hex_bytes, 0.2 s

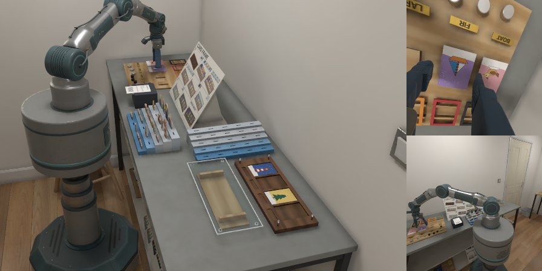R -240 915 2315, -5 98 17, -23 -18 96, 77. Base. Camera 974, 2 52 85, 100 -3 0

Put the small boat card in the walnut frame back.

7FD7D689F7F17F47E1254800800800
